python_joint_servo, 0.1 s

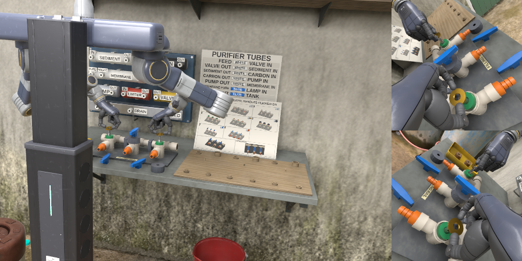R joints 44 65 -88 76 99 -69 -66, 492 -125 117, 0 0 -100, -1 100 0, 17, tips 17 25 106, 17 69 108, 6 45 62, -10 42 56, -22 42 51. L joints 41 50 -66 78 78 -83 -65, 487 124 115, 0 0 -100, -1 100 0, 17, tips 18 -24 107, 17 -67 108, 6 -45 63, -10 -43 56, -22 -42 51. Torso joints 642. Base. Camera -1054 -599 582, 95 19 -26, 21 -97 7
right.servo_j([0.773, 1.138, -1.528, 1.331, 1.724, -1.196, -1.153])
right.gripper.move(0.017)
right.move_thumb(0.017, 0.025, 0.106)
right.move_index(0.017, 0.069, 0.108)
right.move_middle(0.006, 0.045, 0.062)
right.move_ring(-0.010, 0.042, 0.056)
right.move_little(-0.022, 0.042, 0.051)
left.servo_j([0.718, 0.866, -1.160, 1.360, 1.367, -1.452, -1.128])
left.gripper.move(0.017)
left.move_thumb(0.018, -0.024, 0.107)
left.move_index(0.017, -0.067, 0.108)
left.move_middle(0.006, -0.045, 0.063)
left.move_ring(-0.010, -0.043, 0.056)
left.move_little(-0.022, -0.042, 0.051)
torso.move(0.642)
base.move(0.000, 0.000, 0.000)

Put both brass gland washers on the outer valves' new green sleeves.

right.servo_j([0.770, 1.121, -1.561, 1.305, 1.728, -1.161, -1.186])
right.gripper.move(0.001)
right.move_thumb(0.017, 0.030, 0.104)
right.move_index(0.018, 0.063, 0.106)
right.move_ring(-0.011, 0.042, 0.056)
left.servo_j([0.719, 0.840, -1.172, 1.335, 1.350, -1.427, -1.161])
left.gripper.move(0.002)
left.move_thumb(0.017, -0.027, 0.105)
left.move_index(0.018, -0.062, 0.106)
left.move_ring(-0.010, -0.044, 0.055)
